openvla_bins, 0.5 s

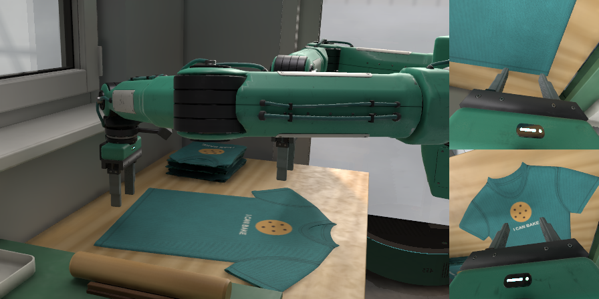R 132 43 1044, -3 96 26, -31 24 -92, 67. L -219 98 1041, -4 97 25, -18 24 -95, 67. Base. Camera 1219, 4 -96 -26

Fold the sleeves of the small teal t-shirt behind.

159 182 97 129 106 122 120 122 143 134 128 128 128 120 128 128 128
